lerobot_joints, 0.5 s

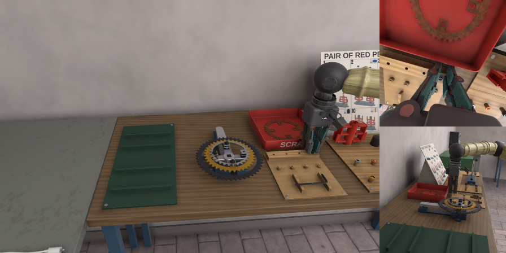R joints 121 59 67 110 106 89 -122, 679 -314 39, 0 0 -100, -18 -98 0, 15. Torso joints 431. Camera 119 229 558, 81 -20 -55, -25 -97 -2
{"j1.pos": 121.5, "j2.pos": 58.6, "j3.pos": 66.8, "j4.pos": 110.3, "j5.pos": 106.3, "j6.pos": 88.5, "j7.pos": -121.6, "grip.pos": 13, "t1.pos": 431.2}

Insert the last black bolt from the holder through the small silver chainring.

{"j1.pos": 121.5, "j2.pos": 58.6, "j3.pos": 66.8, "j4.pos": 110.3, "j5.pos": 106.3, "j6.pos": 88.5, "j7.pos": -121.5, "grip.pos": 0, "t1.pos": 431.2}
